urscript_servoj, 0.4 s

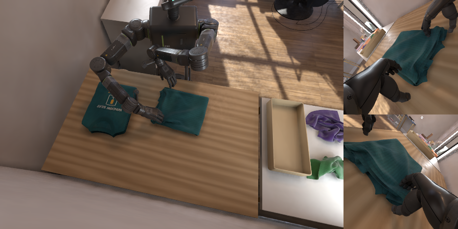R joints 87 42 -86 84 116 -60 -56, 526 -124 32, 0 6 -100, 3 100 6, 62, tips 15 8 124, 21 85 126, 4 85 125, -12 86 121, -28 88 109. L joints 113 -14 -102 115 90 -109 169, 295 -48 73, 4 4 -100, -73 -68 -6, 72, tips 15 -3 124, 21 -90 126, 4 -90 126, -13 -90 122, -28 -92 108. Torso joints 210. Base. Camera 968 -4 1070, -40 -1 -92, 0 100 -1
servoj([1.5241, 0.7337, -1.5050, 1.4709, 2.0178, -1.0480, -0.9729]) # right
rq_move(91) # right
set_thumb([0.015, 0.008, 0.124]) # right
set_index([0.021, 0.085, 0.126]) # right
set_middle([0.004, 0.085, 0.125]) # right
set_ring([-0.012, 0.086, 0.121]) # right
set_little([-0.028, 0.088, 0.109]) # right
servoj([1.9723, -0.2362, -1.7820, 2.0132, 1.5758, -1.9016, 2.9443]) # left
rq_move(65) # left
set_thumb([0.015, -0.003, 0.124]) # left
set_index([0.021, -0.090, 0.126]) # left
set_middle([0.004, -0.090, 0.126]) # left
set_ring([-0.013, -0.090, 0.122]) # left
set_little([-0.028, -0.092, 0.108]) # left
set_torso([0.210])
set_base([0.000, 0.000, 0.0000])

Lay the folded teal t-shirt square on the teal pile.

servoj([1.5317, 0.7365, -1.5033, 1.4769, 2.0174, -1.0510, -0.9664]) # right
set_thumb([0.016, 0.009, 0.124]) # right
servoj([1.9103, -0.2090, -1.7563, 1.9561, 1.5093, -1.9650, 2.8746]) # left
set_thumb([0.015, -0.004, 0.124]) # left
set_little([-0.028, -0.093, 0.108]) # left
set_torso([0.208])
